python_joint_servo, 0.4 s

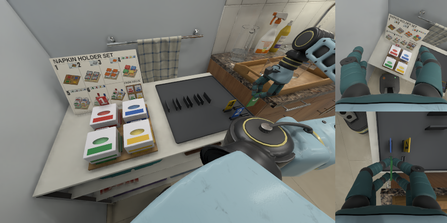R joints 81 133 -74 89 109 -103 -15, 131 -637 166, 10 20 -97, 91 -42 1, 0, tips 19 -6 131, 19 8 131, -19 7 131, -19 -8 130. L joints 164 -4 -122 33 -41 100 -56, 444 30 611, 64 -7 -77, -4 -100 6, 112, tips 19 66 131, 19 -66 131, -19 -66 131, -19 66 131. Torso joints 608. Base. Head -41 49. Camera 109 -55 505, 50 -43 -75, -66 -75 0
right.servo_j([1.417, 2.317, -1.293, 1.551, 1.895, -1.792, -0.262])
right.gripper.move(0.000)
right.move_thumb(0.019, -0.006, 0.131)
right.move_index(0.019, 0.008, 0.131)
right.move_middle(-0.019, 0.007, 0.131)
right.move_ring(-0.019, -0.008, 0.130)
left.servo_j([2.860, -0.078, -2.121, 0.582, -0.714, 1.745, -0.974])
left.gripper.move(0.112)
left.move_thumb(0.019, 0.066, 0.131)
left.move_index(0.019, -0.066, 0.131)
left.move_middle(-0.019, -0.066, 0.131)
left.move_ring(-0.019, 0.066, 0.131)
torso.move(0.608)
base.move(0.000, 0.000, 0.000)
head.move(-0.721, 0.850)

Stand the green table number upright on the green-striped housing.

right.servo_j([1.343, 2.329, -1.083, 1.810, 2.074, -1.831, 0.053])
right.move_thumb(0.019, 0.004, 0.127)
right.move_index(0.019, -0.007, 0.124)
right.move_middle(-0.019, -0.008, 0.124)
right.move_ring(-0.019, 0.006, 0.124)
left.servo_j([2.857, -0.075, -2.109, 0.586, -0.725, 1.745, -0.969])
base.move(0.000, 0.000, -0.001)
